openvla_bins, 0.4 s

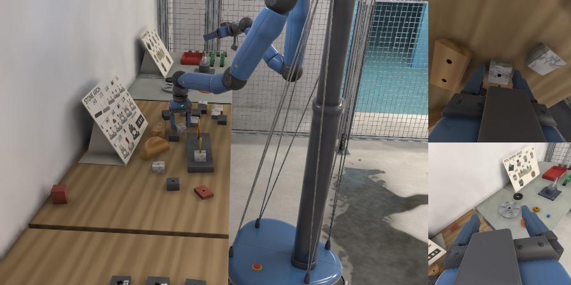R -7 -546 2142, -73 6 68, 64 -31 71, 94. L -157 -79 1941, -3 90 43, 95 -11 30, 62. Base. Camera 796, 3 -90 -43

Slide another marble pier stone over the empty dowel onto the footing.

128 128 128 128 128 128 255 128 130 129 128 128 128 96 128 128 128
